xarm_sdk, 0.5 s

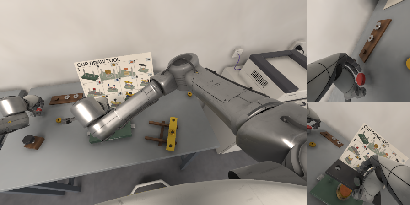R 497 160 1005, 0 0 -100, 100 -1 0, 49, tips 13 18 134, 26 84 135, 8 84 135, -11 47 60. L 688 578 894, 5 42 -91, -99 13 0, 49, tips 13 -18 134, 25 -83 136, 7 -83 135, -11 -44 72. Base. Camera 130 -10 1554, 59 -12 -80, -20 -98 0
right.set_servo_cartesian([496.6, 159.9, 1004.9, -179.9, -0.1, 89.6])
right.set_gripper_position(405)
right.move_thumb(13.3, 18.2, 134.0)
right.move_index(25.8, 83.6, 135.4)
right.move_middle(7.8, 84.0, 135.2)
right.move_ring(-10.8, 47.0, 60.1)
left.set_servo_cartesian([688.3, 577.9, 894.4, -180.0, 24.8, -97.4])
left.set_gripper_position(404)
left.move_thumb(13.2, -17.9, 134.2)
left.move_index(25.4, -83.4, 135.6)
left.move_middle(7.0, -83.4, 135.4)
left.move_ring(-10.8, -43.6, 71.7)
base.move(0.0, 0.0, 0.0)

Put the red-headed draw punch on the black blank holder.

right.set_servo_cartesian([496.4, 156.8, 987.5, -179.5, -0.7, 88.6])
right.set_gripper_position(285)
right.move_thumb(15.3, 64.1, 117.0)
right.move_index(23.3, 59.6, 129.4)
right.move_middle(6.6, 60.8, 127.9)
right.move_ring(-10.8, 47.1, 60.1)
left.set_servo_cartesian([687.9, 577.9, 894.6, -180.0, 24.8, -97.3])
left.move_thumb(13.0, -17.6, 134.2)
left.move_index(25.4, -83.6, 135.7)
left.move_middle(7.0, -83.6, 135.4)
left.move_ring(-10.8, -43.7, 71.7)
base.move(-0.2, -0.2, 0.0)
